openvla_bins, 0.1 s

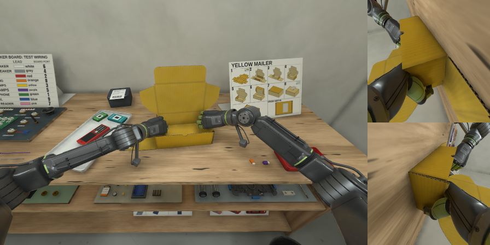R 108 -1 687, -9 -6 99, -98 18 -8, 22, tips 15 33 124, 21 74 125, 4 66 126, -13 58 122, -28 59 110. L -118 16 666, -16 -19 97, -98 11 -14, 0, tips 17 -37 106, 19 -51 108, 7 -45 63, -10 -43 56, -22 -42 51. Base. Head 0 39. Camera 473, 0 -78 -63

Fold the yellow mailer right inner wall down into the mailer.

128 130 130 129 129 127 29 130 140 125 128 123 127 128 124 127 128 133 128 128 134 128 128 128 128 128 128 128 1 128 128 128 128 128 128 128 128 128 128 128 128 128 128 128 128 128 128 128 128
